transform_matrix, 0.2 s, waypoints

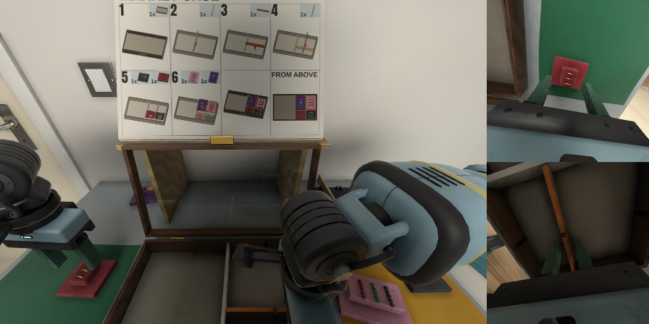R 363 -83 33, -1 0 -100, 100 0 -1, 28. L 428 322 69, 0 1 -100, 5 100 1, 60. Base. Head 0 32. Camera 239 0 412, 85 0 -53, 0 -100 0
right matrix: 0.000 1.000 -0.005 0.363 1.000 0.000 -0.003 -0.083 -0.003 -0.005 -1.000 0.033; gripper: 0.028
left matrix: -0.999 0.047 -0.003 0.428 0.047 0.999 0.006 0.322 0.003 0.006 -1.000 0.069; gripper: 0.060
base: 0.000 0.000 0.000
head: 0.000 0.560

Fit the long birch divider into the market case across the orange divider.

right matrix: 0.000 1.000 -0.005 0.363 1.000 0.000 -0.003 -0.083 -0.003 -0.005 -1.000 0.043
left matrix: -0.999 0.046 -0.002 0.428 0.046 0.999 0.008 0.322 0.002 0.008 -1.000 0.069
head: -0.001 0.561
